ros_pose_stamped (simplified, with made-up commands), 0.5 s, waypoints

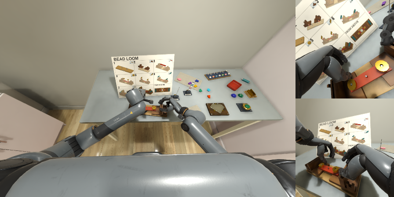R 431 -99 82, 15 74 -65, 98 -1 22, 26, tips 20 29 122, 26 72 125, 6 72 123, -13 40 65. L 501 30 52, 0 0 -100, -99 13 0, 36, tips 17 -21 124, 26 -73 125, 6 -73 125, -13 -40 66. Base. Camera 116 0 650, 55 -1 -83, -2 -100 0
right_pose: {position: {x: 0.4312, y: -0.0985, z: 0.0816}, orientation: {x: -0.612, y: -0.671, z: -0.358, w: 0.216}}
right_gripper: {position: 0.0263}
right_thumb: {thumb_x: 0.0198, thumb_y: 0.0289, thumb_z: 0.1221}
right_index: {index_x: 0.0258, index_y: 0.0718, index_z: 0.1248}
right_middle: {middle_x: 0.0056, middle_y: 0.0716, middle_z: 0.1227}
right_ring: {ring_x: -0.0131, ring_y: 0.0400, ring_z: 0.0654}
left_pose: {position: {x: 0.5009, y: 0.0301, z: 0.0521}, orientation: {x: 0.658, y: -0.753, z: 0.001, w: 0.001}}
left_gripper: {position: 0.0357}
left_thumb: {thumb_x: 0.0174, thumb_y: -0.0208, thumb_z: 0.1239}
left_index: {index_x: 0.0259, index_y: -0.0726, index_z: 0.1247}
left_middle: {middle_x: 0.0056, middle_y: -0.0734, middle_z: 0.1245}
left_ring: {ring_x: -0.0131, ring_y: -0.0401, ring_z: 0.0663}
base: {forward: 0.0000, left: 0.0000, turn_left: 0.000}

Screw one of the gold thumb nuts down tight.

right_pose: {position: {x: 0.4290, y: -0.1014, z: 0.0613}, orientation: {x: -0.621, y: -0.670, z: -0.337, w: 0.229}}
right_gripper: {position: 0.0318}
right_thumb: {thumb_x: 0.0173, thumb_y: 0.0229, thumb_z: 0.1233}
right_index: {index_x: 0.0256, index_y: 0.0715, index_z: 0.1248}
right_middle: {middle_x: 0.0056, middle_y: 0.0705, middle_z: 0.1245}
right_ring: {ring_x: -0.0132, ring_y: 0.0399, ring_z: 0.0654}
left_pose: {position: {x: 0.4892, y: 0.0319, z: 0.0692}, orientation: {x: 0.717, y: -0.697, z: 0.001, w: 0.003}}
left_gripper: {position: 0.0307}
left_thumb: {thumb_x: 0.0168, thumb_y: -0.0235, thumb_z: 0.1237}
left_index: {index_x: 0.0258, index_y: -0.0709, index_z: 0.1246}
left_middle: {middle_x: 0.0056, middle_y: -0.0709, middle_z: 0.1240}
left_ring: {ring_x: -0.0131, ring_y: -0.0401, ring_z: 0.0664}
base: {forward: 0.0000, left: 0.0000, turn_left: 0.001}
